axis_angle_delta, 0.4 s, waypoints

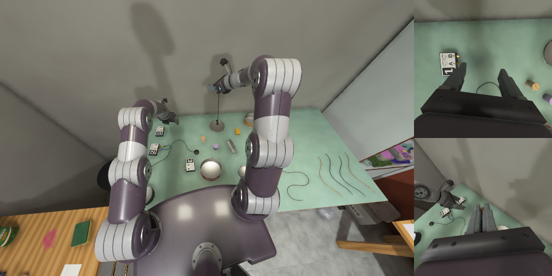R 618 -202 383, 64 51 -58, 62 -78 0, 8. L 660 51 135, 34 -15 -93, -40 -92 0, 72. Base. Camera 9 -20 841, 54 -15 -83, -26 -97 0

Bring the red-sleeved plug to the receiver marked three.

right position: 0.4 0.0 -0.2; rotation: -0.21 0.94 -0.27 0.1; gripper: 0.0
left position: 0.3 0.0 -0.2; rotation: 0.55 0.83 0.05 0.2
base: -0.2 0.2 -1.0
